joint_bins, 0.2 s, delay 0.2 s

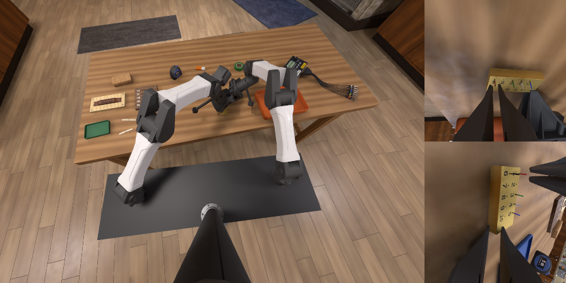R joints 2 66 53 60 39 3, 515 -149 17, -3 78 -63, 3 63 78, 15. L joints 44 55 57 42 76 -27, 443 -104 40, 13 -47 -87, 96 27 0, 8. Camera 10 -7 681, 38 -4 -93, -12 -99 0

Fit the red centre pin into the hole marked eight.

128 128 128 128 128 128 47 128 129 128 126 128 129 27
